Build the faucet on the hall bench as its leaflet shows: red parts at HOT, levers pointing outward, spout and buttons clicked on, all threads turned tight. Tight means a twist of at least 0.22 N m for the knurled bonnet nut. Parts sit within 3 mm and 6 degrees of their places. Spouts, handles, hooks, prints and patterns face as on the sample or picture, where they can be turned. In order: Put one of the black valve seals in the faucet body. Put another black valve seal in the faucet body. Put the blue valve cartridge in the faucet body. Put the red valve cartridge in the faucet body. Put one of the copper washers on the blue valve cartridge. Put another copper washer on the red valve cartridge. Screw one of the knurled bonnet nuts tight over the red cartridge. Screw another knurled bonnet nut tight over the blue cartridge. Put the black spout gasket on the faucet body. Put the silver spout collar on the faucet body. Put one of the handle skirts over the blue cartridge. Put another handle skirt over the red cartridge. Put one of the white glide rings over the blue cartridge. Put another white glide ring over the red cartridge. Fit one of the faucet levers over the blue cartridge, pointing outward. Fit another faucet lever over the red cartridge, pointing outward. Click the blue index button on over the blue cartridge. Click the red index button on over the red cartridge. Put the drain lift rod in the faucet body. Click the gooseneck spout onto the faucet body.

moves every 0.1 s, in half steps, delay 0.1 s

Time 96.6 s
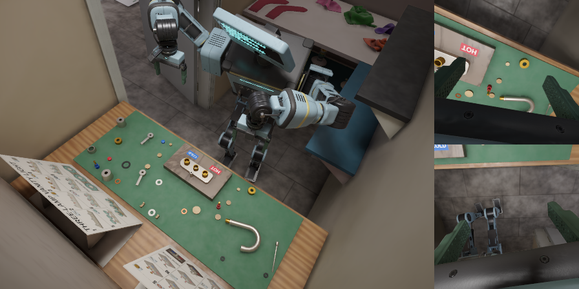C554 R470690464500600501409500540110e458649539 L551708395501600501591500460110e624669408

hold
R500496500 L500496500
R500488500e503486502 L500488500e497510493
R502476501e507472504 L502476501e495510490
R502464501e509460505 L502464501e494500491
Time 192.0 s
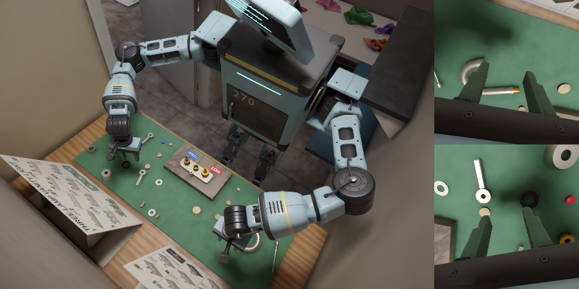C554 R431743398500600501400501498045e430671474 L532734310500600501415500553050e602649321

R472512542500428500500e497486536
R470512541500428500500
R471512543500428500500
R471512543500428500500
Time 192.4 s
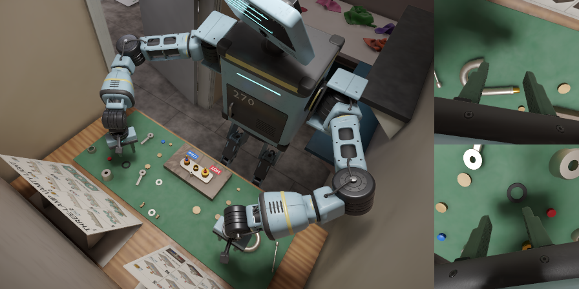C554 R425745407501600501415501447045e430669482 L532734310500600501415500553050e602649321

R471512543500428500500
R471512543500428500500
R469512542499428502500
R470512541499428502500
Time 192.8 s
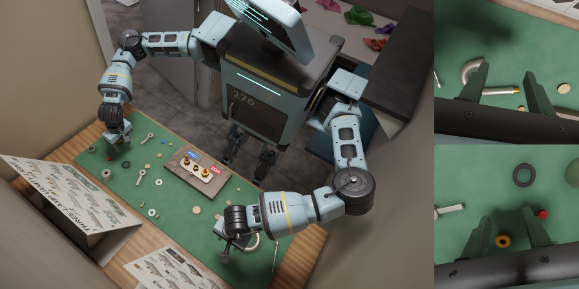C554 R418748416501600500454501411045e431669489 L532734310500600501415500553050e602649321

R472512542500428500500
R471512543500428500500
R471514543500428500500e504488524
R472516542500428500500
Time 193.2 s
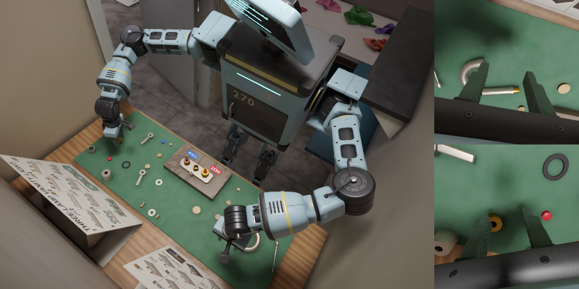C554 R413750424500600500499500400045e432668494 L532734310500600501415500553050e602649321

R473518537500434500500
R483524527502458501500
R493522512
R498514503
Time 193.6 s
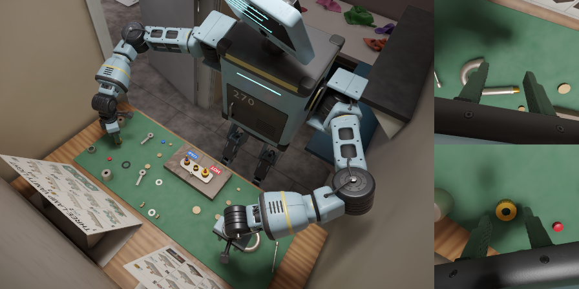C554 R408754432500600500541500409045e432667497 L532734310500600501415500553050e602649321

hold
hold
hold
R500508496498500499500
R500516493
